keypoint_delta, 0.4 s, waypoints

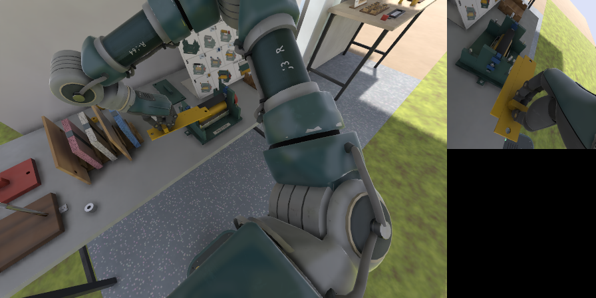R -182 365 327, -1 100 -1, 83 1 56, 7, tips 15 34 124, 24 56 126, 7 56 125, -10 42 56, -22 42 51. Base. Head -39 57. Camera 546, 0 84 55, 100 0 0

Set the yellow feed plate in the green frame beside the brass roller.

R622493594508500504494500499t502514496i498492497m499493497r500500500l500500500 B500500500
